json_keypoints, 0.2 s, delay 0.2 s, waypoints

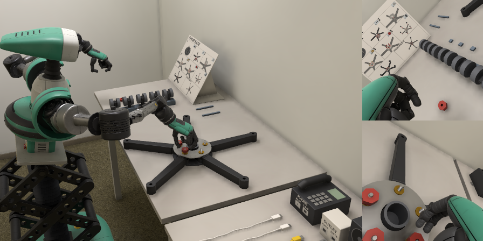R 541 -257 78, 1 1 -100, 91 -42 0, 35, tips 15 22 125, 23 72 126, 6 72 125, -10 40 66, -21 39 59. L 356 462 182, 1 1 -100, -97 26 -1, 21, tips 17 -22 107, 17 -72 108, 7 -44 75, -9 -40 66, -22 -39 60. Base. Camera 16 -1617 954, 31 83 -46, 93 -37 -3
{"right": {"points": [540.5, -258.5, 198.3, 516.1, -245.5, 78.3, 566.3, -268.5, 78.3], "thumb": [14.8, 21.6, 124.6], "index": [23.5, 71.9, 125.6], "middle": [6.1, 71.8, 125.4], "ring": [-9.9, 40.0, 66.0], "little": [-21.1, 39.0, 59.5]}, "left": {"points": [354.5, 461.0, 302.1, 336.3, 467.3, 181.9, 376.0, 456.7, 182.4], "thumb": [17.0, -21.8, 106.8], "index": [16.9, -71.6, 107.9], "middle": [6.6, -44.0, 74.8], "ring": [-9.5, -40.3, 65.7], "little": [-21.6, -39.1, 59.8]}, "base": [0.0, 0.0, 0.000]}

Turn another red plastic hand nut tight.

{"right": {"points": [540.0, -258.9, 200.3, 518.5, -276.0, 80.2, 562.4, -241.9, 80.3], "thumb": [14.7, 21.8, 124.6], "middle": [6.0, 71.3, 125.3], "little": [-21.6, 39.1, 59.0]}, "left": {"points": [354.6, 461.7, 302.4, 335.9, 468.0, 182.3, 375.5, 457.6, 182.6], "thumb": [16.5, -22.4, 107.2], "index": [16.7, -71.0, 107.7], "middle": [6.5, -43.5, 73.6], "ring": [-9.5, -39.3, 64.4], "little": [-21.3, -39.2, 59.2]}, "base": [0.2, 0.7, 0.000]}
